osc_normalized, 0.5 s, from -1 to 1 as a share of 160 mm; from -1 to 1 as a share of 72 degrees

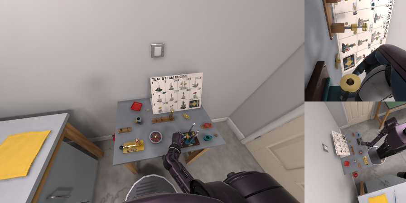R 354 -246 66, 23 -76 -61, 93 0 36, 17, tips 14 18 104, 12 58 105, 6 38 54, -8 36 47, -18 35 43. Base. Camera 127 -16 710, 66 -11 -75, -17 -99 0

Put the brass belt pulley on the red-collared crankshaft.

[-0.003, -0.014, 0.001, 0.000, 0.000, 0.000, 0.96, 0.001, 0.039, -0.009, 0.006, -0.042, -0.013, 0.000, 0.000, -0.007, 0.000, 0.000, 0.000, 0.000, 0.000, 0.000, 0.000, 0.000, 0.000]
